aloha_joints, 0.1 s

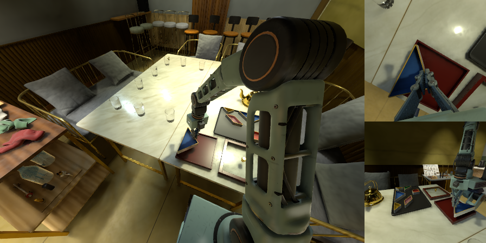R joints -26 32 9 110 -7 38 -8, 411 259 72, -1 1 -100, 74 -67 -1, 2. Torso joints 293. Base. Camera -7 165 677, 62 26 -74, 38 -92 0
[-0.455, 0.557, 0.166, 1.927, -0.120, 0.667, -0.142, 0.02, 0.293, 0.000, 0.000, 0.000]

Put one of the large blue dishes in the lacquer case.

[-0.453, 0.586, 0.165, 1.927, -0.121, 0.641, -0.145, 0.00, 0.293, 0.000, 0.000, 0.000]
